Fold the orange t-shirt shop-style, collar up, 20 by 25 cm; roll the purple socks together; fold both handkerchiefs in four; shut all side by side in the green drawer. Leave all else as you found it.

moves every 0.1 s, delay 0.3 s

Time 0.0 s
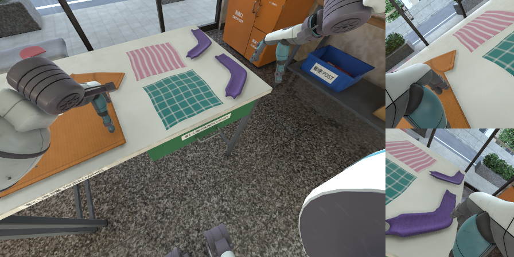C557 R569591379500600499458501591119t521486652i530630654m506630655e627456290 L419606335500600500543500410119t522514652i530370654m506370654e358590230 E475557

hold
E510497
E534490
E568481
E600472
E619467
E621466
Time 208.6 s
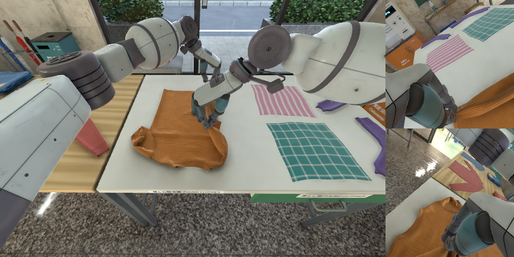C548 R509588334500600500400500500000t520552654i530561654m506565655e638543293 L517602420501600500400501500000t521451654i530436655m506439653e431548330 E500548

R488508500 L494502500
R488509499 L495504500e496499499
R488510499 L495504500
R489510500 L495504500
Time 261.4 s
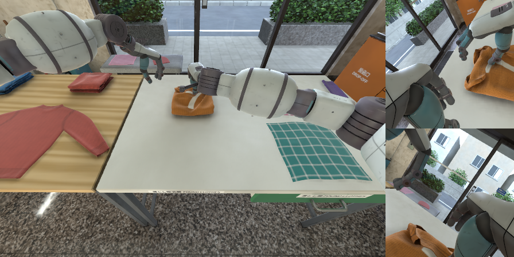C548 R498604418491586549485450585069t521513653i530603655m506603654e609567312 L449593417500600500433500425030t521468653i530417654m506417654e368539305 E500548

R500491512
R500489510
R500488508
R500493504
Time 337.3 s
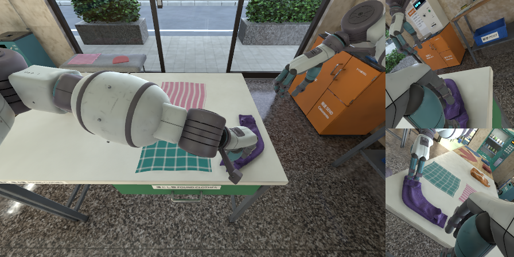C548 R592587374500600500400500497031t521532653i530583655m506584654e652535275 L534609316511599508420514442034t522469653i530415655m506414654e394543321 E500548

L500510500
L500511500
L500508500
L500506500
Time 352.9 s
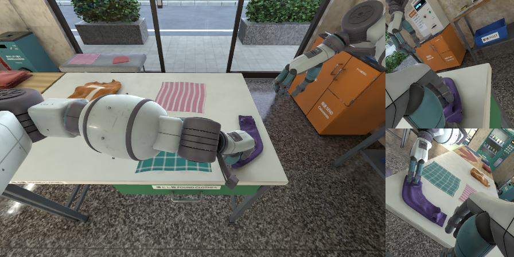C548 R592587374500600500400500497031t521532653i530583655m506584654e652535275 L533613316513599509420515442044t521474653i530410655m506410655e391563316 E500548

hold
L501501500t500499501i500501500m500501500
L502501501t500496500i500505500m500505500
Lt500494500m500506500
L502502502t501494500i500505500m500506500
Lt500495500i500506500m500506500
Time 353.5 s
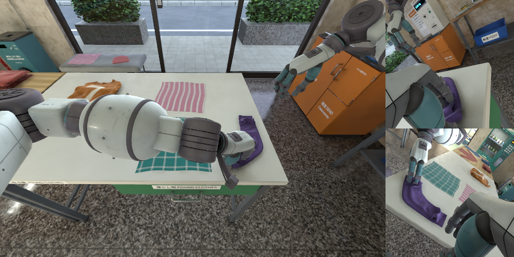C548 R592587374500600500400500497031t521532653i530583655m506584654e652535275 L534613316512599509420515442044t521474653i530410655m506410655e392563316 E500548

L502502501t500496500m500506500
L502502501t500495500i500506500m500506500
L502502502t500495500i500506500m500506500
L502502502t500495500i500506500m500506500
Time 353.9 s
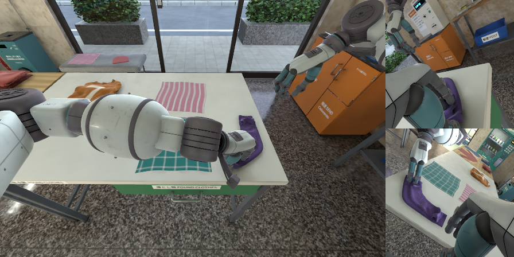C548 R592587374500600500400500497031t521532653i530583655m506584654e652535275 L534613316512599509420515442031t521469653i530416655m506417655e392563317 E500548

Lt500495500i500506500m500506500
L502502501t500495500i500506500m500506500
L502502502t500495500i500506500m500506500
Lt500494500i500506500m500507499
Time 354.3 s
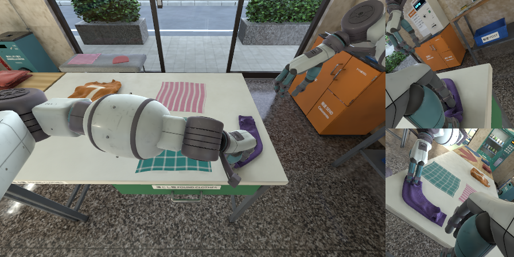C548 R592587374500600500400500497031t521532653i530583655m506584654e652535275 L535613317512599509420515442019t521464653i530424655m506424655e393563317 E500548

L501503501t500494500i500507500m500507499
L502503501t500494499i500507499m500506499
L502503502t500493500i500508499m500506500
Lt500496499i500505499m500501499
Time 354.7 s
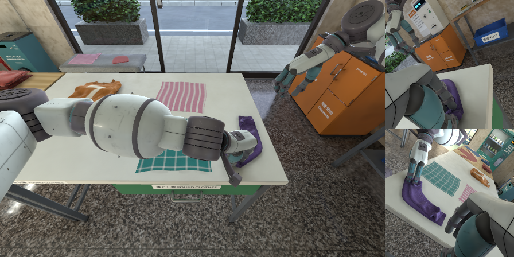C548 R592587374500600500400500497031t521532653i530583655m506584654e652535275 L536613317512599509420515442008t521459654i530430655m506431655e393564317 E500548

Lt501488497i499508497m500503498
Lt502476492i499516494m501508496
Lt504465486i498523490m501512495
Lt504463484i498525488m501513494
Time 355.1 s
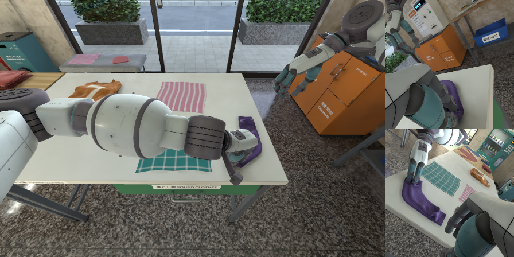C548 R592587374500600500400500497031t521532653i530583655m506584654e652535275 L536613318512599509420516442002t521457655i530435656m506435655e394564318 E500548

hold
Li496523489
hold
L500502500
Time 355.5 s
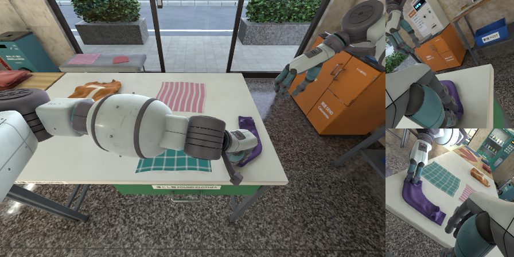C548 R592587374500600500400500497031t521532653i530583655m506584654e652535275 L536613318512599509420516442000t521455654i532437655m506437654e394564317 E500548

L502498502497500504500
L503493503494500509500
L505490503492500511500
L505488503492500511500e523471514
L504488503492500511500e523471513
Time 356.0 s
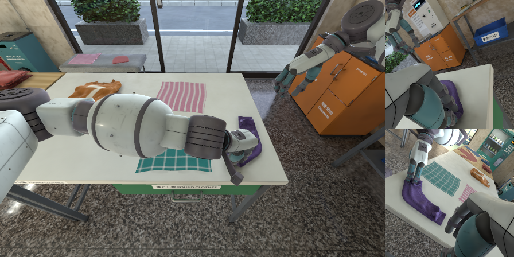C548 R592586374500600500400500497031t521532653i530583655m506584654e652535275 L537613318511599508420513442000t521455654i531437655m506437654e395563318 E500548

L503489503493500510500e522474511
L502493502495500506500e514485506
Le506495502
L500499500
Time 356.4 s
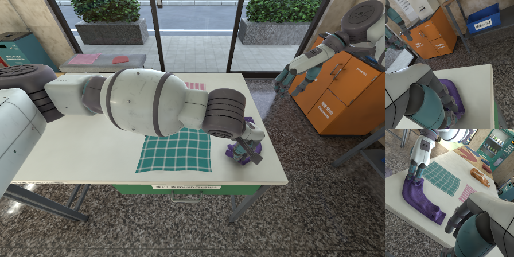C548 R592587374500600500400500497031t521532653i530583655m506584654e652535275 L537609319495600496419493442000t521455654i531437655m506437654e405551324 E500548

hold
L501500500500499501500
L503499502498499503500
L506496505496500506500
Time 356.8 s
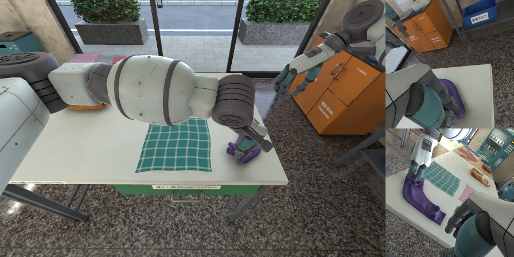C548 R592586374500600500400500497031t521532653i530583655m506584654e652535274 L538607319489599492419487442000t521455654i531437655m506437654e408547326 E500548

L508494507494500509500
L510493508493500510500
L512493509492500511500
L513493510491500512500
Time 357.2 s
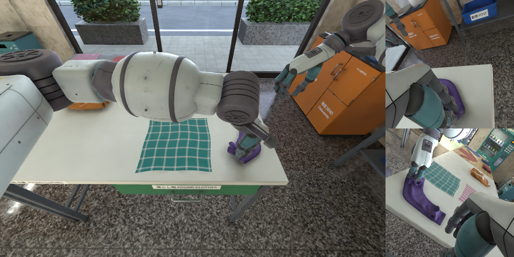C548 R592586374500600500400500497031t521532653i530583655m506584654e652535275 L539606320485598489421481442000t521455654i531437655m506437654e412545327 E500548

L514495512491500513500
L515498513492499512500
L516501514492498512500
L516502515492498512500
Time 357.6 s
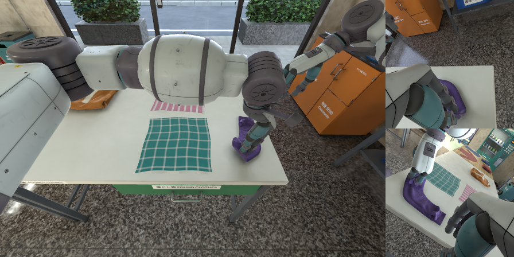C548 R592586374500600500400500497031t521532653i530583655m506584654e652535275 L543603323470592477425462446000t521455654i531437655m506437654e425540330 E500548

L517504515492498511500e540497500
L516507514493498510500e538499499
L515509513494498508500e533503498
L514511512495498507500
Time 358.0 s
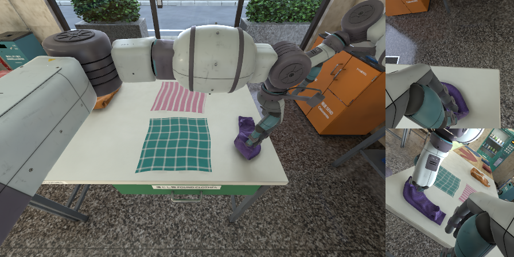C548 R592586374500600500400500497031t521532653i530583655m506584654e652535275 L549602328454582465435442451000t521455654i531437655m506437654e442538332 E500548

L512511512497498505500
L509512509498499503500
L506510507
L505507504500500501500
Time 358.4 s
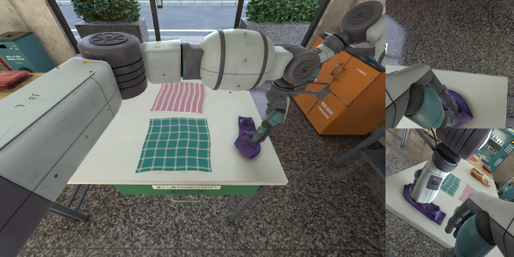C548 R592587374500600500400500497031t521532653i530583655m506584654e652535275 L555606334446571455445430455000t521455654i531437655m506438654e457540331 E500548

L502504502
hold
hold
L500500500
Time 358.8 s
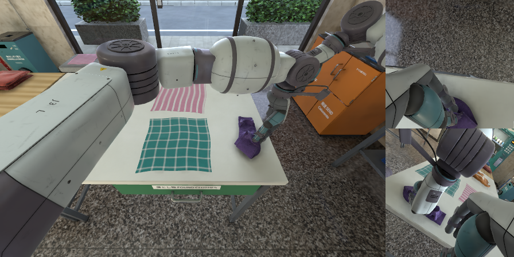C548 R592587374500600500400500497031t521532653i530583655m506584654e652535275 L558610337444568453448427456000t521455654i531437655m506438654e463542330 E500548

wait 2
L501500501t504467486i497521490m500509495
L502499501t503481493i498507496m500499498
L502498501t501500498i499490500m500488500
L503498502t501508499i499484500m501486500
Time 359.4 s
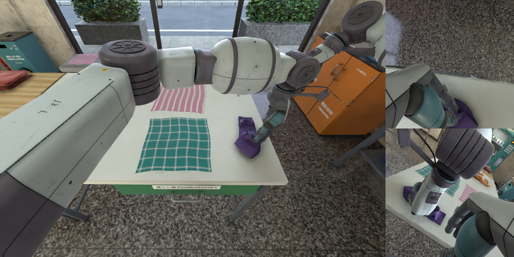C548 R592587374500600500400500497031t521532653i530583655m506584654e652535275 L558610337444568453448427456000t521455654i531437655m506438654e464543330 E500548

L503497502t501511500i499485499m500485501
L503496502500500499500t500510501i499489500m500491501
L503495502501500498500t500504501i500497500m500497501
L503493503503500497500t500500501
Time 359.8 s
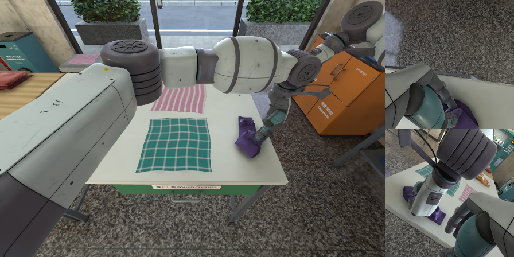C548 R592587374500600500400500497031t521532653i530583655m506584654e652535275 L559610338444568453448427456012t521458653i530426655m506426654e465542330 E500548

L504490503505500495500t500499500
L504487503506500493500i500501500
L502483501507500491500e480487503
L500482500507500491500
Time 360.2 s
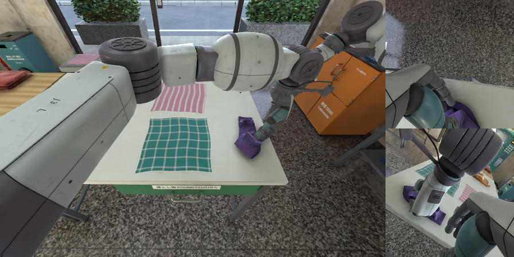C548 R592587374500600500400500497031t521532653i530583655m506584654e652535275 L561607339446571455445430454023t521464654i530420655m506420655e464541330 E500548

L499488500505500494500
hold
hold
hold
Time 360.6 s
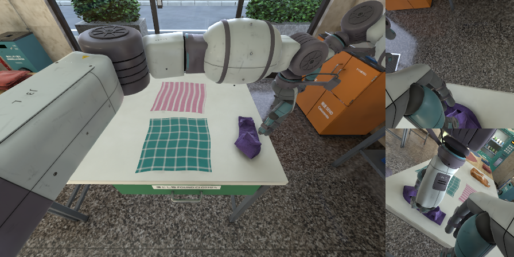C548 R592587374500600500400500497031t521532653i530583655m506584654e652535275 L562600340455581463438442448022t521463653i530421655m506420655e458536331 E500548

hold
hold
L498497498502499497500t500503500i500497500m500497500
L495495496505498495500t500507500i500493500m500493500
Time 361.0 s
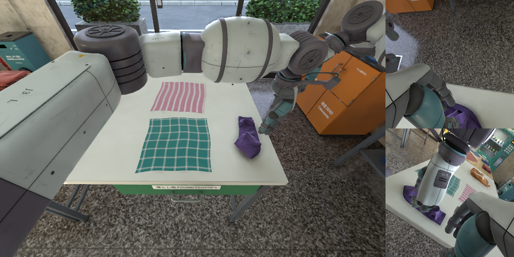C548 R592587374500600500400500497031t521532653i530583655m506584654e652535274 L562600340456582463437443447022t521463653i530421655m506420655e456536331 E500548

L492492494507496493500t500510500i500490500m500490500
L491490492508496491500t500509500i500491500m500492500
L490490491509496490500i500495500
L489492490509495490500
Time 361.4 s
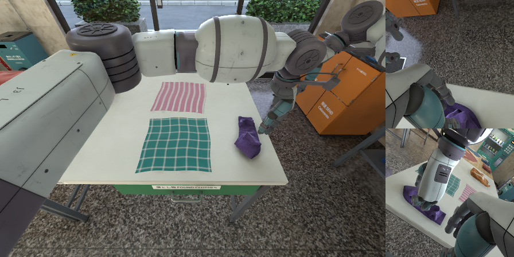C548 R592587374500600500400500497031t521532653i530583655m506584654e652535274 L561599339461586467436449443031t521468653i530416655m506416655e452536331 E500548

L488495489509495490500
L486498487510495490500e468499498
L485501486510495490500e468500497
L485502486510495491500e473502496
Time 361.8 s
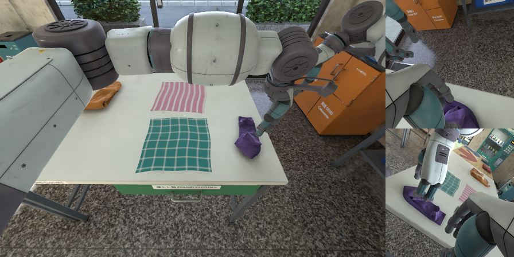C548 R592587374500600500400500497031t521532653i530583655m506584654e652535275 L557595335476594477434467433045t521475653i530409655m506410655e439534332 E500548

L487501487509496491500e475504496
L489502487508496492500
L490503490507497494500
L493501493505498496500
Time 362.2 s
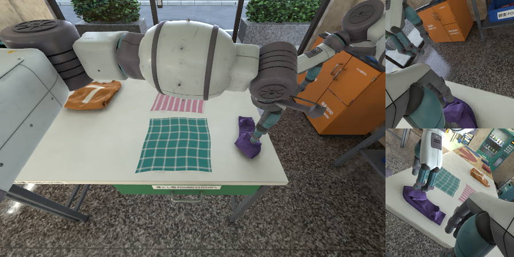C548 R592587374500600500400500497031t521532653i530583655m506584654e652535274 L552596330491599491436488425045t521475653i530409655m506410655e426534330 E500548

L496502496502499498500
L499501499
hold
hold
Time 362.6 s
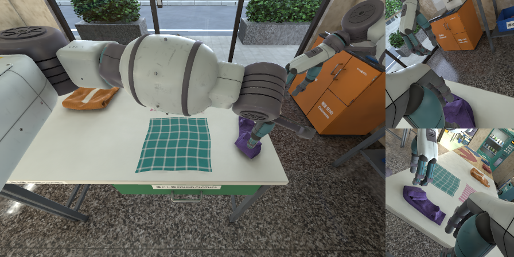C548 R592586374500600500400500497031t521532653i530583655m506584654e652535274 L549596327500600500438500421045t521475653i530409655m506410655e419536329 E500548

hold
L499502500501501499500t500496500i500502500m500502500
L497504499502502498500t500493500i500505500m500506500
L495507499503504497500
L495508499504505497500t500495500i500505500m500506500
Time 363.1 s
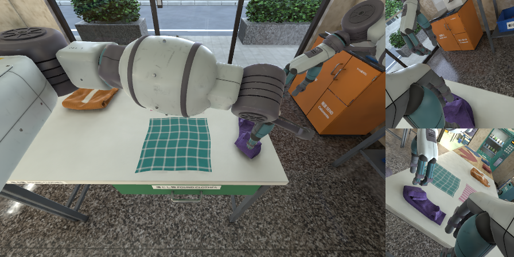C548 R592586374500600500400500497031t521532653i530583655m506584654e652535274 L548596326500600500438500421045t521475653i530409655m506410655e418536329 E500548

L495509499504506497500t500496500i500505500m500505500
L494509499504506496500t501500500i500502500m500501500
L494510500504505496500t501493498i500504499m500503499
L494510499504505496500t500499500i500501500m500501500e483510494
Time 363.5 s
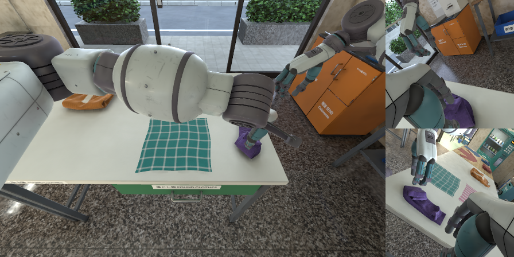C548 R592586374500600500400500497031t521532653i530583655m506584654e652535274 L547598326504600504434506425032t521468653i530415655m506416655e414540328 E500548

L495511499504505495500t500497499i500502499m500502499e484512493
L495512499504504495500t500492498i500506499m500504499e484515493
L497515499504502496500t500501500i500500501m499500500
L498514499503501496500t500499500i500500501m500501500
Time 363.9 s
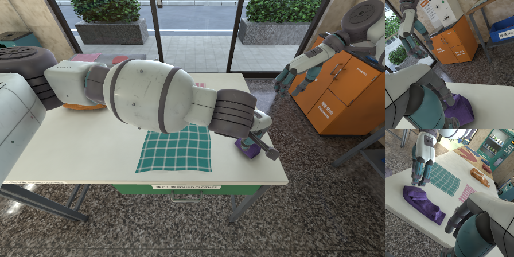C548 R592587374500600500400500497031t521532653i530583655m506584654e652535274 L545603326510599510429514431024t522463652i530419654m506419654e407545326 E500548

L499513499502500497500t499505502i500497501m500498501
L500512499i500499500
L500510500501500499500
L500507500t500501500
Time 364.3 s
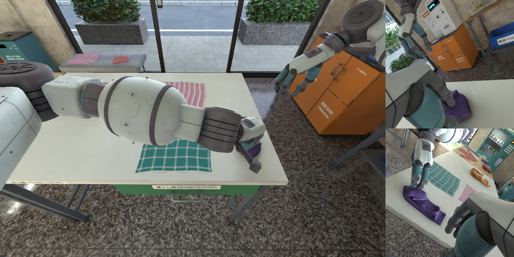C548 R592587374500600500400500497031t521532653i530583655m506584654e652535274 L544608326517597515427522435021t522462652i530420655m505421654e402552323 E500548

L500504500
hold
hold
hold
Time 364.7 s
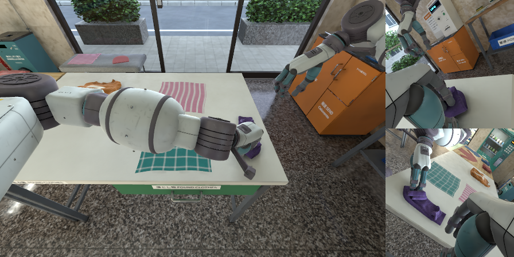C548 R592587374500600500400500497031t521532653i530583655m506584654e652535274 L544613326518597516428525435025t521465653i530419655m506420655e401557322 E500548

L501501501t500497500i500503500m500503500
L502501502t500495500i500505500m500505500
L503502502i500505500m500505500
L503502502t500496500i500506500m500505500e503497502
L502501502t500496500i500506500m500505500e503495502
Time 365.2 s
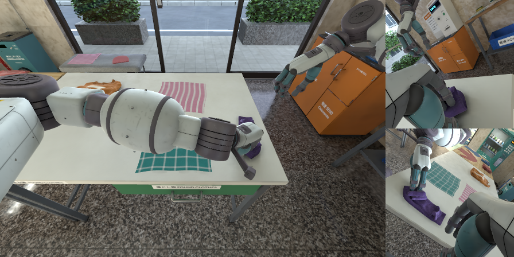C548 R592587374500600500400500497031t521532653i530583655m506584654e652535275 L544613326518597516428525435022t521463653i530421655m506421655e401557322 E500548

L502501502i500506500m500505500e502499501
L502502502t500496500i500506500m500505500
L502502502t500496500i500506500m500505500
L502502502t500496500i500506500m500506500
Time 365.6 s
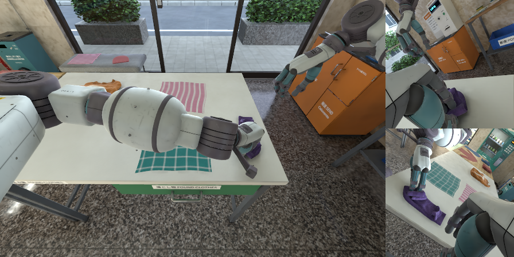C548 R592586374500600500400500497031t521532653i530583655m506584654e652535275 L545613327518597516428525435010t521458653i530428655m506427655e402556323 E500548

Lt500496500i500507499m500506500
Lt500495500i500506499m500506500
L500502501t500495500i500505499m500501500
Lt500493499m500500499
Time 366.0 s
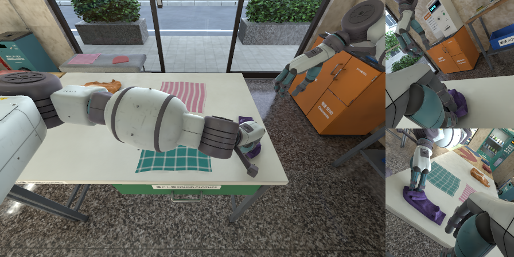C548 R592586374500600500400500497031t521532653i530583655m506584654e652535275 L546613328519597516428525435000t521454653i530434655m506433655e403556323 E500548

Lt500492498i499506498m500504499
Lt502480493i499515495m501509497
Lt504469487i498522490m501512495
Lt505465484i498525488m501512493
Li498520490m501512494
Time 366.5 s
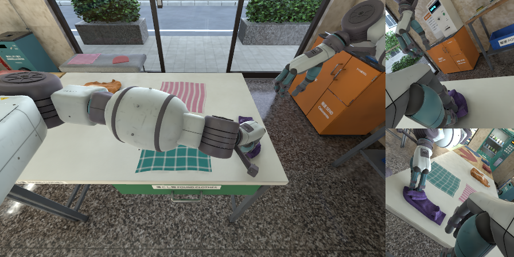C548 R592586374500600500400500497031t521532653i530583655m506584654e652535275 L546613328519597517428525435000t521453654i530436655m506435655e403556323 E500548

Lt505468485
hold
L500499501498500502500i499521490
L501496502496500505500
L503492504493500507500
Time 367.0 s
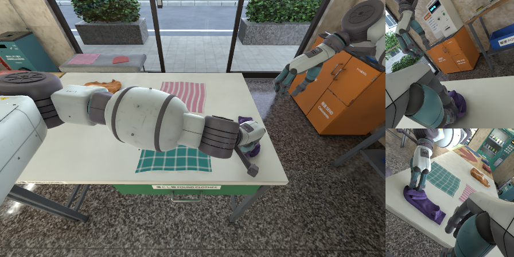C548 R592586374500600500400500497031t521532653i530583655m506584654e652535275 L546613328519597517428525435000t520449653i529440654m506437654e403556323 E500548

L505488504492500509500
L505485505491499510500
L505485505491498510500
L505486507491497510500e522471507
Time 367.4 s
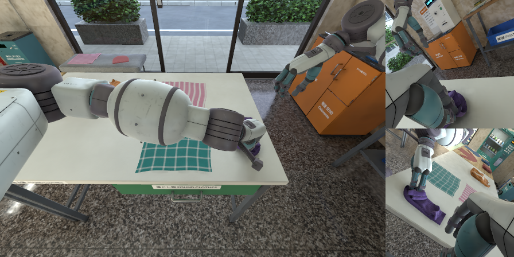C548 R592586374500600500400500497031t521532653i530583655m506584654e652535274 L546611328513599511427517434000t519449653i530440654m506437655e406551325 E500548

L505487509492496509500e522474506
L506487510492496508500
L506488509493495507500
L504490509494495506500
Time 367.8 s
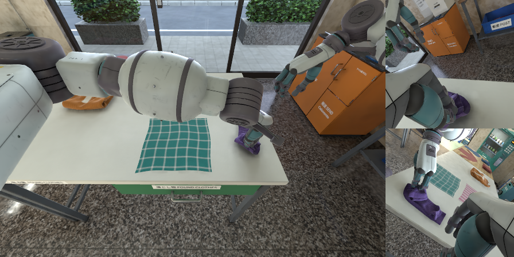C548 R592586374500600500400500497031t521532653i530583655m506584654e652535275 L548606330498600498427497431000t519449653i530440654m506437655e415539328 E500548

L503494506496497505500
L502496503498499503500
hold
hold
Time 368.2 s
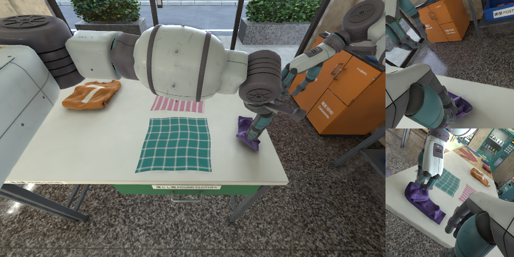C548 R592586374500600500400500497031t521532653i530583655m506584654e652534274 L549600333488598487433482428000t519449653i530440654m506437655e423532330 E500548

hold
R501500500 L500500501500499500500
R505500497500501500500 L501500504498498501500
R510500493500502500500 L503499506496496503500
R516500489501503500500 L504498508494495505500
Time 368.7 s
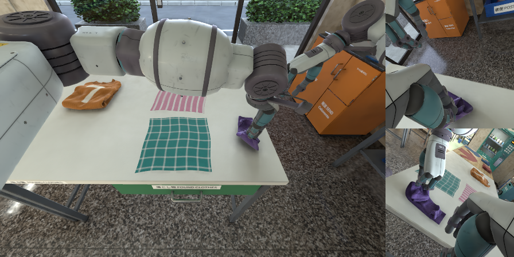C548 R592586374500600500400500497031t521532653i530583655m506584654e652534274 L550599334486598485434479428000t519449653i530440654m506437655e425530330 E500548

R519500486500504500500e511497480 L505497510493494506500
R521500484500504500500 L506498512492493506500
R521500484500504500500 L505499513491492507500
R520502483500505500500 L504501513491492507500
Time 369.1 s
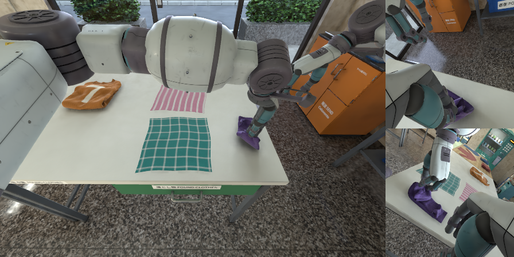C548 R596586371500600500400500499031t521532653i530583655m506584654e655535270 L551599336483596479439473426000t519449653i530440654m506437655e428530330 E500548

R519500482500505500500 L505500514491492506500
R516499478500506500500 L504502514491492505500e519501501
R511499476500507500500 L504503514491492505500
R507500474500507500500 L503503515491492505500
